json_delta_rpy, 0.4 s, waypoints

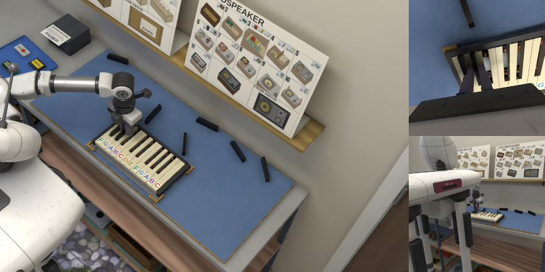R 612 75 55, 0 1 -100, 0 -100 -1, 15. Base. Camera -78 -715 1480, 48 33 -81, 65 -76 7

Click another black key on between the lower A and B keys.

{"arm": {"position": {"x": 0.9, "y": 0.4, "z": 13.0}, "rotation": {"roll": 0.2, "pitch": 0.1, "yaw": 0.0}}, "base": {"forward": -0.1, "left": -0.5, "turn_left": 0.0}}
